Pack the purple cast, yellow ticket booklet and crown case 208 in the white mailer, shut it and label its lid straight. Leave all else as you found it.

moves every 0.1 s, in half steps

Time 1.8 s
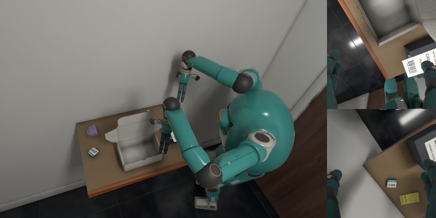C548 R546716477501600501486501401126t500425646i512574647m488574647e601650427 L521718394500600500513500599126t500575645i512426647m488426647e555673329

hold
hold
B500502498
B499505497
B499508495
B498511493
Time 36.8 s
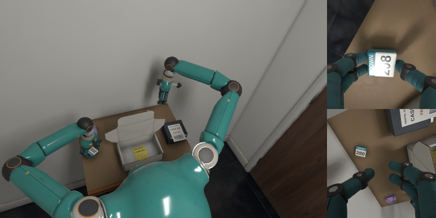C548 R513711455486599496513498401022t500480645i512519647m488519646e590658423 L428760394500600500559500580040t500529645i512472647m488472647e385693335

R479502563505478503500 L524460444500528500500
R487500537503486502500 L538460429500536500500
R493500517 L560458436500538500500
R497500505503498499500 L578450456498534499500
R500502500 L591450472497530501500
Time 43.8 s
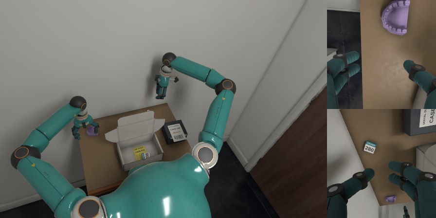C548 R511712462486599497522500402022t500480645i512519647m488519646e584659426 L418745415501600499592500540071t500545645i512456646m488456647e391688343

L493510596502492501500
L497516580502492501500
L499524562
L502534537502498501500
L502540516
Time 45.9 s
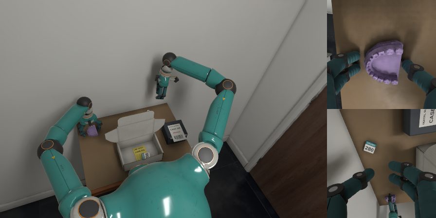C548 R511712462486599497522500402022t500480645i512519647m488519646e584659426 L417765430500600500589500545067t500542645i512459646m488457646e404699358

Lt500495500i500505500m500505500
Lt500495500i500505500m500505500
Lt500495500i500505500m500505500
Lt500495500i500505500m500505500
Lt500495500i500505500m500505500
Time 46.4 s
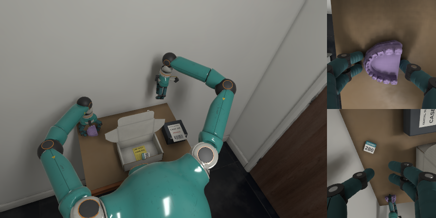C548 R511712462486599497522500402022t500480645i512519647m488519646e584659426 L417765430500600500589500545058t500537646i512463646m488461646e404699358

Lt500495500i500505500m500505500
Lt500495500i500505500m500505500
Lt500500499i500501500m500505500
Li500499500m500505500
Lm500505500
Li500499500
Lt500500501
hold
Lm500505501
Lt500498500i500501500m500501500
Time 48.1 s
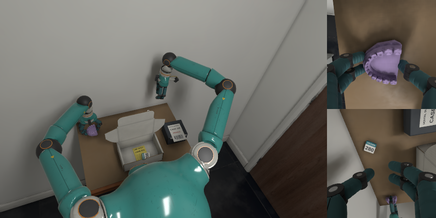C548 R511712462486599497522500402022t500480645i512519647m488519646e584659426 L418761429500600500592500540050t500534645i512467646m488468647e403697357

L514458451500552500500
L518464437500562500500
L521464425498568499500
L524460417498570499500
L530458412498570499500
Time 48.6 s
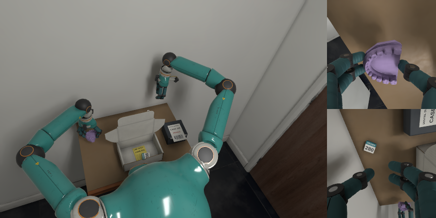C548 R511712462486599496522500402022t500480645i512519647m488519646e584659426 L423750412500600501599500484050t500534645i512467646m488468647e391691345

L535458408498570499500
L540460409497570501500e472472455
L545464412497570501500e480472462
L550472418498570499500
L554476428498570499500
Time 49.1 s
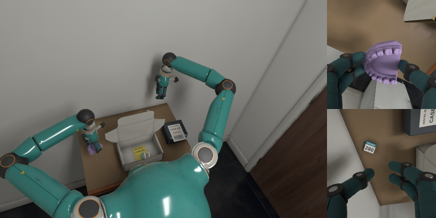C548 R511711462486599497522500402022t500480645i512519647m488519646e584659426 L434740389500600501568501427050t500534645i512467646m488468647e384684333

L559486441496568499500
L562490458497568501500
L568498478498570499500
L573500496498570499500
L579500515498570499500e547502570
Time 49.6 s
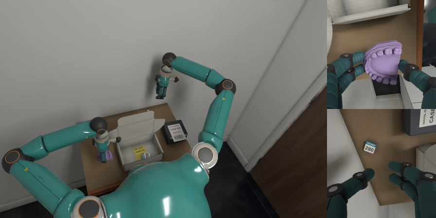C548 R511712462486599497522500402022t500480645i512519647m488519646e584659426 L451738379500600500510500401050t500534645i512467646m488468647e388685340

L585502531500568500500e558500578
L591502544500568500500
L594502551500568500500
L590502553500564500500
L582504550500556500500
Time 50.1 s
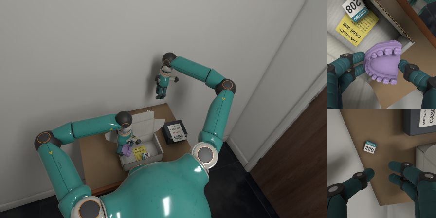C548 R511712462486599497522500402022t500480645i512519647m488519646e584659426 L475739391500600500450500414050t500534645i512467646m488468647e408686361

L561502539500542500500
L538502523501526498500
L515500510
L503500502
L500498500500500500500
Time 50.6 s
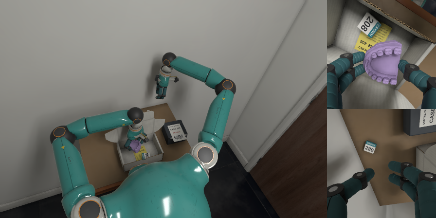C548 R511712462486599497522500402022t500480645i512519647m488519646e584659426 L484739396500600500432500426050t500534645i512467646m488468647e417686367

L500500500
hold
L500502500
L500510500
L500526500
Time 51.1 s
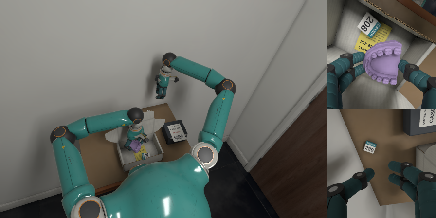C548 R511712462486599497522500402022t500480645i512519647m488519646e584659426 L484740396500600500432500426050t500534645i512467646m488468647e417687367

L500548500
L501566498
L503572499
L502568501
L502554501
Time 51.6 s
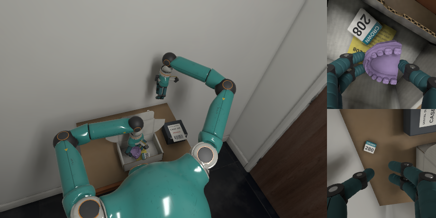C548 R511712462486599497522500402022t500480645i512519647m488519646e584659426 L485756396500600499432500426050t500534645i512467646m488468647e417696367

L500536500
L500522500
L500512500t500493499i500505500m500507499
L500504500500498500500t500498500i500502500m500502500
Lt500501500i500499500m500499500
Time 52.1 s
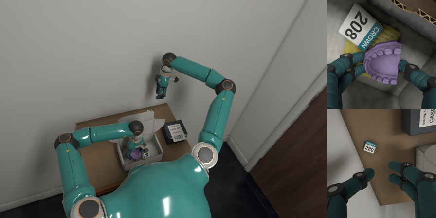C548 R511712462486599497522500402022t500480645i512519647m488519646e584659426 L485762396500600500433500426051t500535645i512466647m488467647e417700367

Lt500502500i500498500m500498500
Lt500503500i500496500m500496500
Lt500504500i500496500m500496500
Lt500504500i500496500m500495500
hold
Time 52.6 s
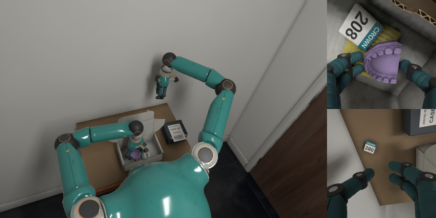C548 R511712462486599497522500402022t500480645i512519647m488519646e584659426 L485762396500600500433500426060t500539645i512462647m488463647e417700367

Lt500501500
hold
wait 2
L500490500
L500476500
L498456499
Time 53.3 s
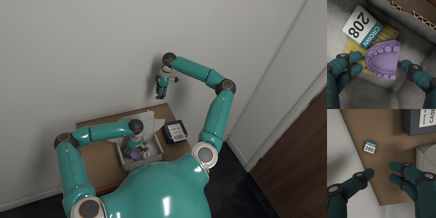C548 R511712462486599497522500402022t500480645i512519647m488519646e584659426 L485759396500600499433500426063t500540645i512461647m488461647e417698367

L499438497t500496500i500504500m500504500
L496428492501496498500t500488500i500512500m500512500
L490430483503490495500t500488500
L472440467505480489500t500488500i500512500m500512500
L453452452508468484500t500488500i500512500m500512500
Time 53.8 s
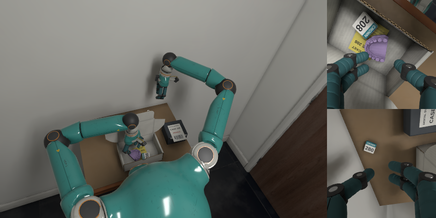C548 R511712462486599496522500402022t500480645i512519647m488519646e584659426 L481741391506600503442506419037t500528645i512473647m488473647e411689364

L429464448507456478500t500497499i500503499m500503499
L414468452506450473500t500498500i500503500m500503500e390500388
L405470458504446469500t500499500i500501500m500502500e391502364
L401472465503446466500t500494499i500505499m500505499e404504346
L398478480501448467500t500499500i500501500m500501500
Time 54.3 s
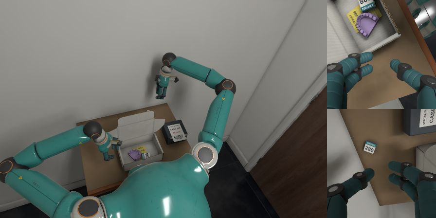C548 R511712462486599496522500402022t500480645i512519647m488519646e584659426 L457733380527595517489521403025t500521645i512479646m488480646e384690332

L396476500499450466500t500496499i500503499m500503499
L403480526496456466500t500499501i500501501m500501501
L409482550496462471500t500498500i500501500m500502500
L415484566495468475500t500495499i500504499m500504499
L419484573494470477500t500501500i500501500m500501500
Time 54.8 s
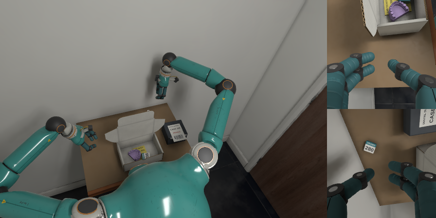C548 R511712462486599497522500402022t500480645i512519647m488519646e584659426 L432727391544585527531514406019t500518645i512482646m488482646e376692309

L424486574494474477500e504510519
L425486575496476478500t500503501m500498501e506508531
L431486574496478481500e508508539
L438488567495480482500
L456490548496486488500
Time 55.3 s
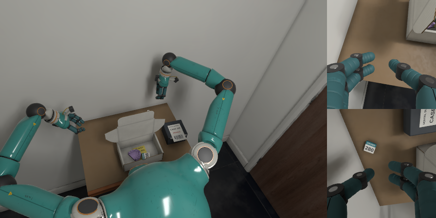C548 R511712462486599497522500402022t500480645i512519647m488519646e584659426 L414724410554577533551501414022t500520645i512481646m488481647e378695318

L474494528497492493500
L489498512499496497500
hold
hold
L500500500
B499500500
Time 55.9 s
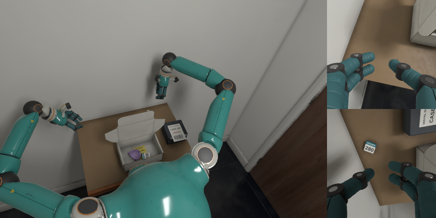C548 R511712462486599497522500402022t500480645i512519647m488519646e584659426 L412723413555576534553500415022t500520645i512481646m488481647e379695320

B492502496
B479505490
B465508483
B453511477
B445514474
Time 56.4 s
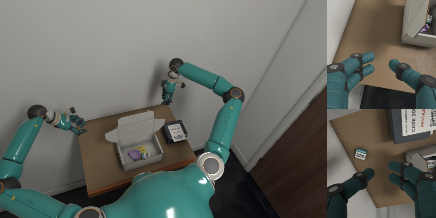C548 R522712449486599497518499402022t500480645i512519647m488519646e593659410 L421723404556576531549500413022t500520645i512481646m488481647e383695314

B443514473
B445513474
B452512477
B463509482
B477506488
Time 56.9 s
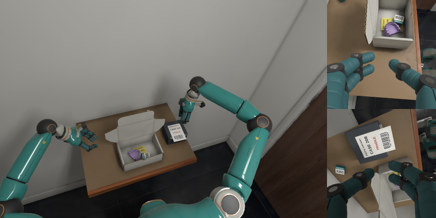C548 R542711420485599499509500400022t500480645i512519647m488519646e609659375 L437723384559576526541500409022t500520645i512481646m488481647e392695298

hold
hold
hold
hold
hold
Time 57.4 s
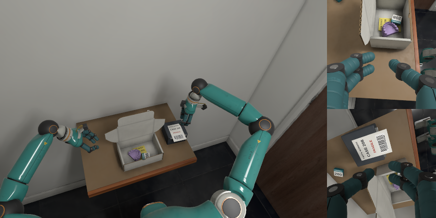C548 R543712419485599498508500400022t500480645i512519647m488519646e610659373 L438723384559576526540500408022t500520645i512481646m488481647e392695298

hold
hold
hold
hold
hold
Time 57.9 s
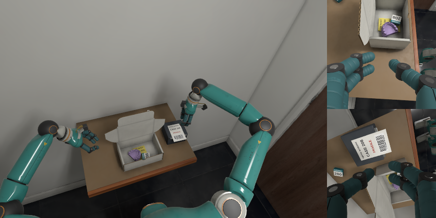C548 R543712419485599499508500400022t500480645i512519647m488519646e610659373 L438723384559576526540500408022t500520645i512481646m488481647e392695297

R491500503500496500500 L504500508500498500500
R476500510500492500500 L508500520500496500500
R452500518500486500500 L516500537498496499500
R434498526498480499500 L519500547497494501500
R425498529498478499500 L522504546
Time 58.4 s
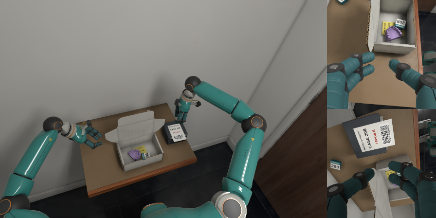C548 R534712422486599496518499402022t500480645i512519647m488519646e601660377 L441723391558577527543499410022t500520645i512481646m488481647e395695304

R423498528500478500500 L521508536500496500500
R439506522500482500500 L515512520
R458512513502488501500e456504511 L509510508
R479514505502494501500e481500504
R493510503
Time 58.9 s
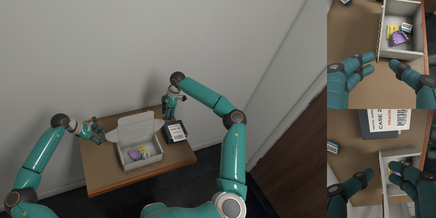C548 R520713427486599494532499405022t500480645i512519647m488519646e586661382 L444725396558577527544499410022t500520645i512481646m488481647e398696308

R500506500
L500500500
hold
hold
R498508499 L503506502
R497516498 L508512506
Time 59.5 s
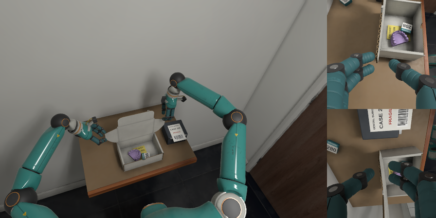C548 R520715427486599494532499405022t500480645i512519647m488519646e586661382 L445726396558577528544499410022t500520645i512481646m488481647e399696308

R495528497 L516522508
R493538496500498500500t500501500 L521530512t500499500m500501500
R493542496t500504499i500497499m500498499 L523532513t500496499i500502499m500504499
R495538497t500502500i500498500m500498500 L521528512t500498500i500502500m500502500
R497526498t500503499i500497499 L516520506t500497499m500503499
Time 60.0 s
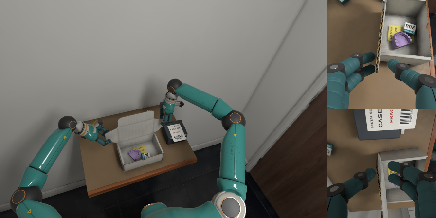C548 R518724426486599494532499405019t500482645i512518646m488518646e586665384 L450733399558577528544499410018t500518645i512482646m488483646e401700311

R498514499t500502501i500498501m500498501 L508514503t500498500m500503500
R498506499t500504500i500496500m500496500 L503506502t500496500i500504500m500505500
Rm500495500 L502502501
Rt500505500i500495500m500495500 Lt500496500i500504500m500505500
Rt500505500i500495500m500495500 Lt500496500i500504500m500505500
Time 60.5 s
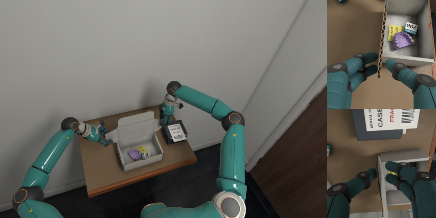C548 R518726425486599494532499405010t500486645i512513646m488513646e586666384 L451735399558577528544499410010t500514645i512486646m488487647e401701312

Rm500495500 Lt500496500i500504500m500499500
Rt500505500i500495500m500495500 Lt500496501i500504501m500499500
Rt500505500i500495500m500495500 Lt500496501i500504501m500498500
Rt500499500i500495500m500495500 Lt500496500i500505500
Rt500502499i500499499m500498499 Li500503500m500501500
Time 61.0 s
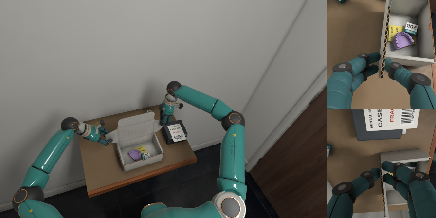C548 R518726425486599494532499405000t500491646i512508647m488508647e586666384 L451734399558577528544499410002t500508646i512491647m488487647e401701312

Rt500506497i500497498m500496498 Lt500497498i500503498m500503499
Rt500511495i500496497m500494496 Lt500494497i500506497m500506498
R500500500500502500500t500511495i500495498m500493497 L500500500500498500500t500491495i500508496m500508497
R502500497500510500500i500494498 L502500497500492500500t500492496
R503500492500520500500m500492497 L504500491500480500500t500492496i500508497
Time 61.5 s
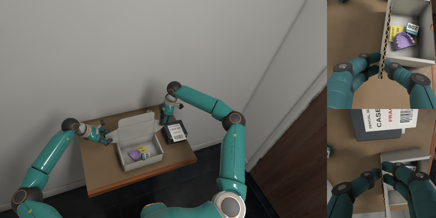C548 R518726425486599495528499404000t500492645i512507646m488508647e587666384 L451735399557577530548499412000t500507645i512492646m488490646e401701311

R503500485500536500500e516482491 L510500485499462502500
R503498478500552500500 L515498481499448502500
R499498473500562500500 L519500479499440502500
R495498472500564500500 L523500480500436500500
R492500473500564500500i500497498m500491496e506480492 L530500484500434500500t500493497i500506498m500509497
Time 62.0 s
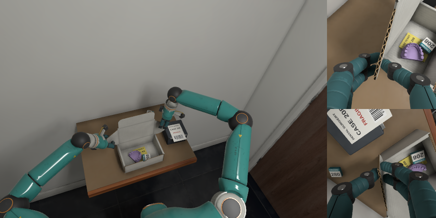C548 R519726419486599502477499403000t500491645i512506646m488508647e592662381 L455735394533578553585500448000t500506644i512493646m488488646e394696302

R486498474499566502500e499476490 L532500488500434500500e513492521
R483498474499568502500e493476493 L534500492500432500500
R481500475498570499500e484478494 L534500496501428498500
R477498477500570500500i500494498m500494498 L535498502501428498500
R476502479500570500500 L535500505500428500500
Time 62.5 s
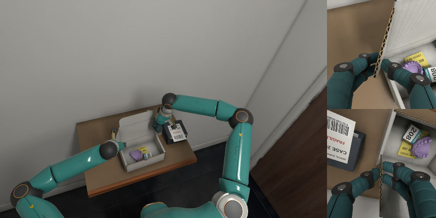C548 R515726413491599510423500436000t500491645i512508646m488506646e589656379 L462734393496578562600499508000t500506644i512493647m488488647e402694312

R476502482502566501500 L533500505503432502500
R478502483505560503500 L530502506507438504500
R487508477515546510500e496472485 L524508500517452507500
R497516469529528515500 L519516489531470511500e542502538
R508524462539514517500 L515524481540484515500e528486523
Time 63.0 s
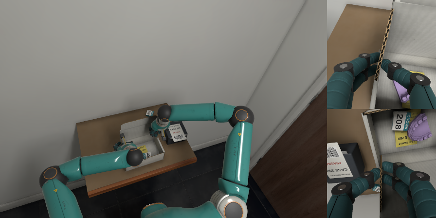C548 R512728407491595529404499473000t500491645i512508646m488506646e587650377 L468737392464566566587498549000t500507645i512493647m488489647e418696328

R511526462544504520500 L511524481547496520500e527476518
R515536464544496517500 L509532480544502520500e528484519
R513536470542494516500 L505532482540506520500e534490521
R510530478535492512500 L503530485535510519500e551464527
R508526484526492508500 L499528487529510517500e578434535
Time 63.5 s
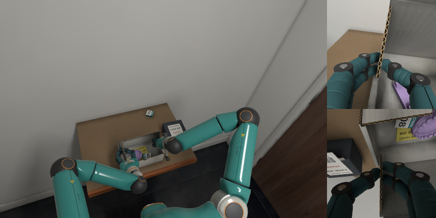C548 R515736400476576560405496468000t500491645i512508646m488506646e592650375 L470743388460529587590496543000t500507645i512492647m488490646e427690334

R506516492518494505500 L497520491520508516500e580436532
R502508497512496503500 L494512494512506511500e560462519
L495508497504502505500e530484508
R498500499 Le512496503
hold
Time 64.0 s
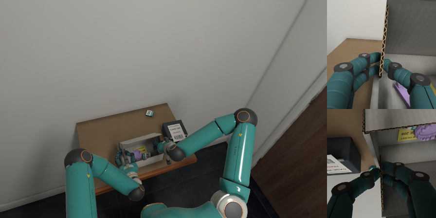C548 R516738399473571565406496465000t500491645i512507646m488507646e592654377 L469745387462518591592499539000t500507645i512492647m488491646e440680339

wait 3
Rt500506497i500496498m500496498 Lt500488494i500511494m500509495
Rt500502500i500499500m500499500 Lt500479488i500518490m500517491
Rt500499500i500501500m500501500 Lt500473483i500523487m500521488
Rt500498500i500503500m500502500 L498504499
Rt500497500i500504500m500504500
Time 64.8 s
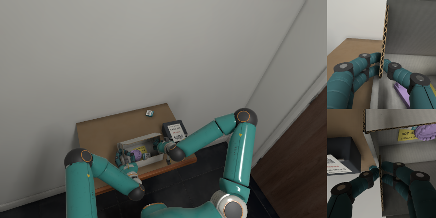C548 R516738399473571565406496465002t500489646i512508646m488508647e592654377 L469745387462519590592499539000t500506644i512493646m488492645e440680339

Rt500495499i500506500m500507500 Lm500521489
Rt500495499i500505500
Rt500496499i500504500
Rt500497499
Rt500499500
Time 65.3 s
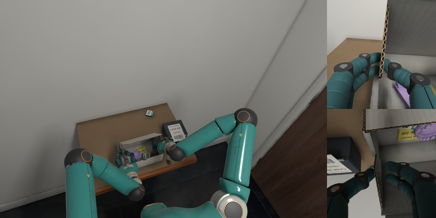C548 R516737399473571565406496465015t500482645i512514646m488515647e592654377 L469745387462519590592499539000t500506644i512493646m488492645e440680339

R501498498t500501500
R503490492
R503480481497504501500t500494500i500508500m500508500
R498470463487512508500t500485500i500516500m500516500
R491464448475520519500t500476500i500521500m500521500
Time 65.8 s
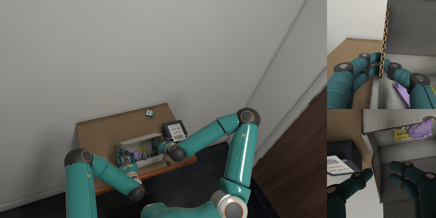C548 R516732393474574562405490471033t500474645i512524647m488524647e593651376 L469745387462519591592499539000t500506644i512493646m488492645e440680339

R482462440465530527500t500483500 L498508499e506500502
R479460438456540530500t500491500i500510500 Le511496502
R481450439451544530500t500499500 L497508501
R485440444451546527500
R486434457450548524500m500501500
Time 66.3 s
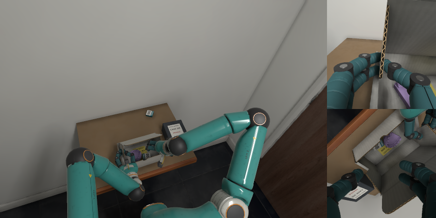C548 R512719377472588539409463519058t500462645i512536647m488536647e597645370 L469745387462518591592499539000t500506644i512493646m488492645e442679339

R485432473449548521500
R480434491450550517500
R477440506448552513500
R475452519449552511500e486498503
R472466532449552507500e477500509
